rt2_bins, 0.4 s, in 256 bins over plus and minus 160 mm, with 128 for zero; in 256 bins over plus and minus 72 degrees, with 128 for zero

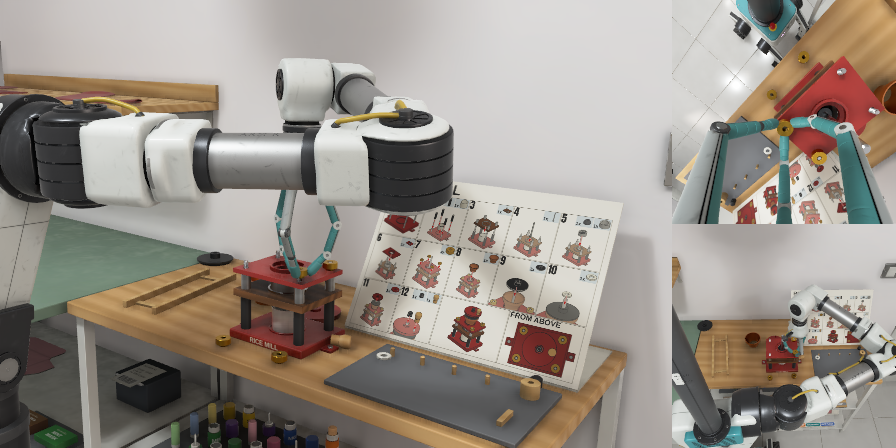R 378 -291 145, 0 0 -100, 98 18 0, 19, tips 0 -15 198, 15 8 199, -13 8 199. Base. Camera -531 -906 471, 83 50 -22, 52 -85 2

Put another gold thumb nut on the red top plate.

0 128 128 127 128 128 128 249 128 128 128 128 128 128 128 128 128 128 128 128
